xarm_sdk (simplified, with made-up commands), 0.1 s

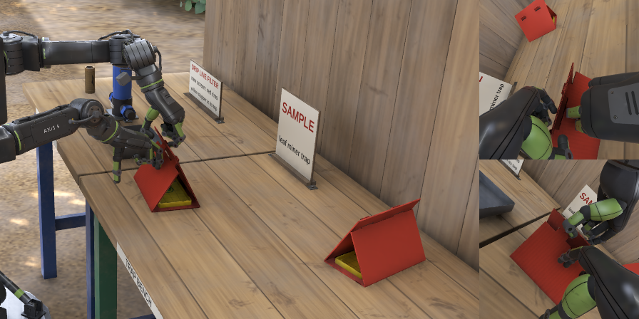R 522 89 71, 10 14 -98, 53 83 17, 91, tips 15 -6 124, 23 100 125, 6 100 125, -10 40 66, -21 39 59. L 550 155 125, -17 0 -99, -99 -1 17, 24, tips 17 -20 106, 16 -74 108, 6 -43 74, -10 -40 66, -22 -39 59. Base. Camera 1331 -1326 823, -33 86 -40, 92 39 7
right.set_servo_cartesian([521.9, 88.7, 71.4, 169.9, 0.4, 147.3])
right.set_gripper_position(808)
right.move_thumb(15.1, -6.3, 124.5)
right.move_index(23.3, 100.3, 125.3)
right.move_middle(6.1, 99.6, 125.0)
right.move_ring(-9.6, 39.8, 66.1)
right.move_little(-21.3, 38.6, 59.1)
left.set_servo_cartesian([549.6, 154.8, 125.4, 170.2, 0.3, -89.7])
left.set_gripper_position(212)
left.move_thumb(16.7, -19.6, 106.1)
left.move_index(16.3, -73.8, 108.4)
left.move_middle(6.2, -43.3, 74.1)
left.move_ring(-10.2, -40.2, 65.8)
left.move_little(-21.8, -39.3, 59.3)
base.move(0.0, 0.0, 0.0)

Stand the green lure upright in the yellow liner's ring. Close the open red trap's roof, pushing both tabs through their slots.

right.set_servo_cartesian([521.3, 87.6, 71.2, 170.0, 0.3, 147.3])
right.set_gripper_position(814)
right.move_thumb(15.4, -6.7, 124.7)
right.move_index(23.3, 100.2, 125.3)
right.move_middle(6.0, 100.8, 125.0)
right.move_ring(-9.8, 39.7, 65.8)
right.move_little(-21.0, 38.6, 59.2)
left.set_servo_cartesian([545.8, 151.7, 122.2, 170.1, 0.4, -89.7])
left.set_gripper_position(214)
left.move_thumb(16.1, -19.3, 106.9)
left.move_index(16.3, -73.7, 107.3)
left.move_middle(6.3, -43.7, 73.6)
left.move_ring(-10.2, -40.1, 65.8)
left.move_little(-21.0, -39.4, 58.8)
base.move(0.1, -0.1, 0.0)
